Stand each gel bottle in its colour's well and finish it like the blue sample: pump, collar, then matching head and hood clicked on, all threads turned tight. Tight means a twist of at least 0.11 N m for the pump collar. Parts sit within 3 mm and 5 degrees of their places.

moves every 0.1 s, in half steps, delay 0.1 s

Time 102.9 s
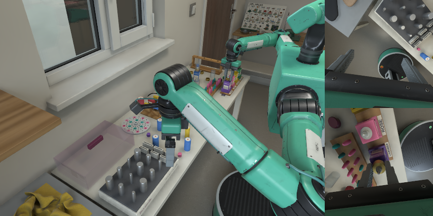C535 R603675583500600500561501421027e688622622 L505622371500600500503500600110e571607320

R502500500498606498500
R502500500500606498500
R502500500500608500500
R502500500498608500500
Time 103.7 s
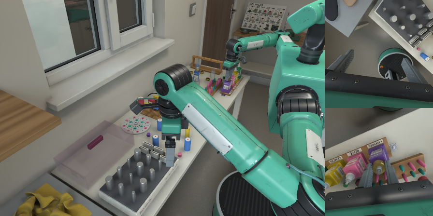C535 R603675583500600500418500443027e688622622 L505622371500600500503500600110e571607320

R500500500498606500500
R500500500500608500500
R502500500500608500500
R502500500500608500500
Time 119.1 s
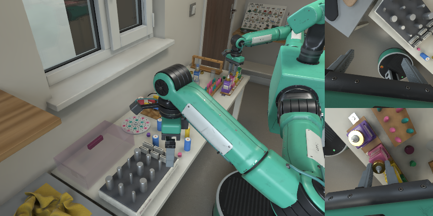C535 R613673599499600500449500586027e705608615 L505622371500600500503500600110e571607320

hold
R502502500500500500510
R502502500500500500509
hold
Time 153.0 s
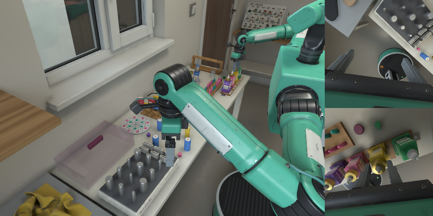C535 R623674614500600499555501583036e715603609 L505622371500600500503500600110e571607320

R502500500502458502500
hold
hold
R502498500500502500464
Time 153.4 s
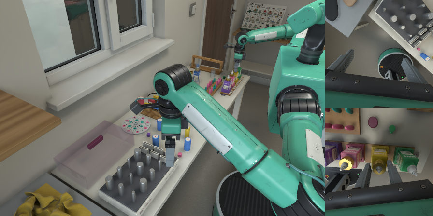C535 R623674614499600500529500596036e715602608 L505622371500600500503500600110e571607320

hold
hold
hold
R502500500500508500500
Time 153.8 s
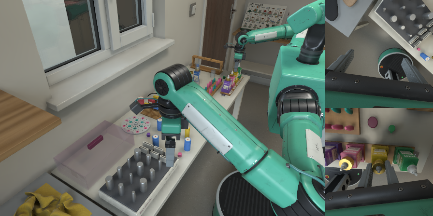C535 R623674614499600500530500595028e715602608 L505622371500600500503500600110e571607320

R502500500500544498500
R502500500498584498500e498506502
R502500500498604498500
R502500500498608498500
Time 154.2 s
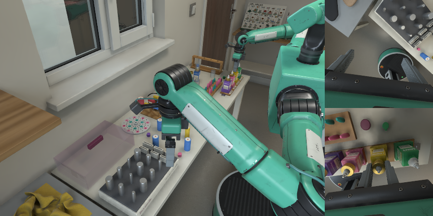C535 R623674614500600500567500574028e715603608 L505622371500600500503500600110e571607320

R502500500500608498500
R502500498500608498500e498504502
R502500500500608500500
R502500500498608500500
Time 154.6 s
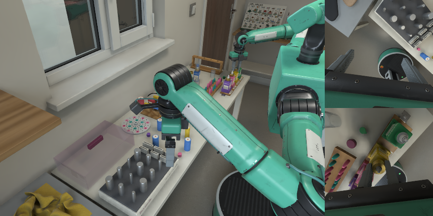C535 R623674614500600500600500503028e715603608 L505622371500600500503500600110e571607320

R502500500498608498500
R502500500498608498500
R502500500498608498500e498504502
R502500498498606498500
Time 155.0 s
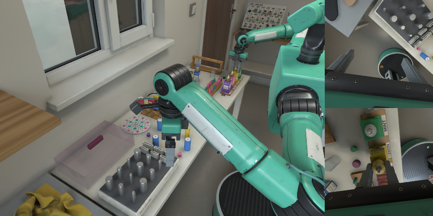C535 R623674615499600500570500429028e715602608 L505622371500600500503500600110e571607320

R502500498498608498500
R503500497498608498500
R503500497498608498500
R502500498498606498500e498508502
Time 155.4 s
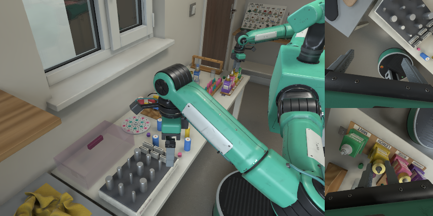C535 R623674615499600500497500400028e715601608 L505622371500600500503500600110e571607320

R502500498498606498500
R502500498498608498500
R502500498498610500500
R502500498498608500500
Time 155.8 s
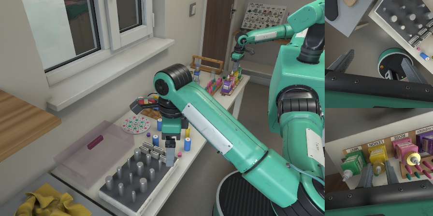C535 R623674615500600501426500433027e715601609 L505622371500600500503500600110e571607320

R502500498496608501500
R500500498496608501500e498504500
R500500498498608500500
R500498498498608500500
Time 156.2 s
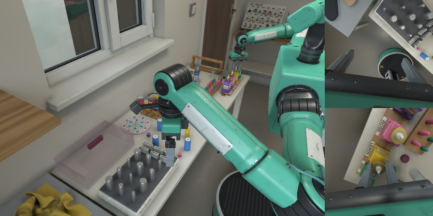C535 R623674614500600500400500508027e714601608 L505622371500600500503500600110e571607320

R500498498498608500500
R500500500498608500500e498500500
R502500500498608500500
R502500500498600498500
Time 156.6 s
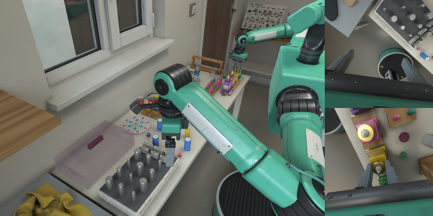C535 R623674614500600500437500578027e715600608 L505622371500600500503500600110e571607320

R502498498500564498500
R502498498500522500500
hold
R502498500498500500500
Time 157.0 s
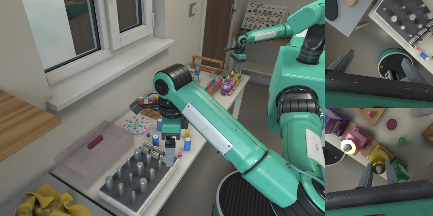C535 R623674614500600500471500596027e714600608 L505622371500600500503500600110e571607320

hold
R502498498500500500510
R502498498500500500508
hold
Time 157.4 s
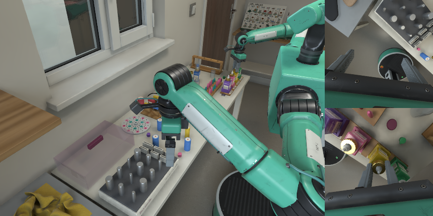C535 R623674614500600500471500596036e714600608 L505622371500600500503500600110e571607320

hold
R502500500500492500500
R502500500500456502500e502512502
R502500500500416502500
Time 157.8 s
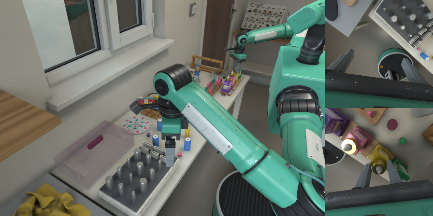C535 R623675614500600500465500594035e715601608 L505622371500600500503500600110e571607320

R500498500502396502500
R502500500502392502500
R502498500500390502500
R502498500500392502500
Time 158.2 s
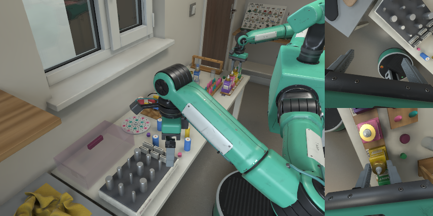C535 R623675614500600500410500543035e715601608 L505622371500600500503500600110e571607320

R502498500502392502500
R502498500502392502500
R502498500502392502500e498506500
R502500500500392502500
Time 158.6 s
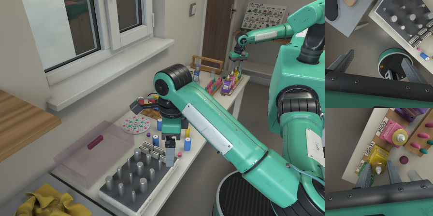C535 R623674614500600500407500464035e715601608 L505622371500600500503500600110e571607320

R502500500500392500500
R502498500502394502500
R500498500500392502500e500506502
R502498500500392502500
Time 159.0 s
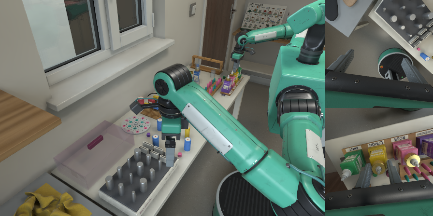C535 R623674614500600500462500408035e715602608 L505622371500600500503500600110e571607320

R502500500500392502500
R502500500502394502500
R500498500502392502500
R502498500500392502500e500510502
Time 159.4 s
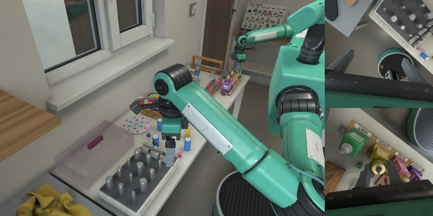C535 R623675614500600500541500409035e715601608 L505622371500600500503500600110e571607320

R502500500500394500500
R502500500500392502500
R502500500500390502500
R502498500502392502500
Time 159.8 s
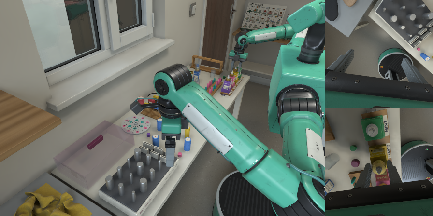C535 R623675614500600499591500458035e715602609 L505622371500600500503500600110e571607320

R502498500502394502500
R502498500500392502500e498506500
R502498500500392500500
R502498500502392500500
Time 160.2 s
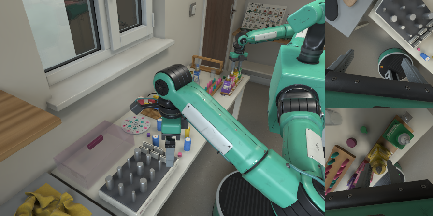C535 R623675614499600499589501546035e715603608 L505622371500600500503500600110e571607320

R502498500502394502500
R502500498500400502500
R502500498500436500500
hold
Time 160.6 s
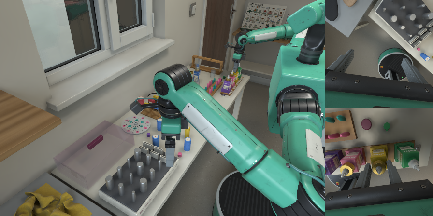C535 R623675614500600500534501594035e715602609 L505622371500600500503500600110e571607320

hold
hold
R502498500500500502464
hold
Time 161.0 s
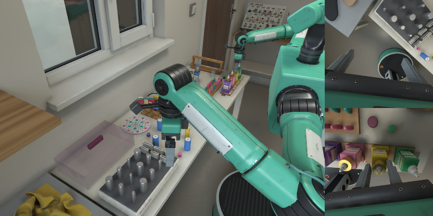C535 R623675614500600500530500595032e715602608 L505622371500600500503500600110e571607320

R502498500500500500500
hold
R502498500500508500500
R502498500500546500500e502510502
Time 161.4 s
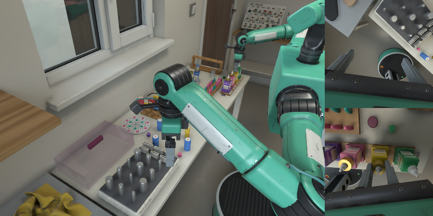C535 R623675614500600500530500595027e715602608 L505622371500600500503500600110e571607320

R502498500500586498500
R502498500498604498500
R502500500498606498500
R502500498498608498500
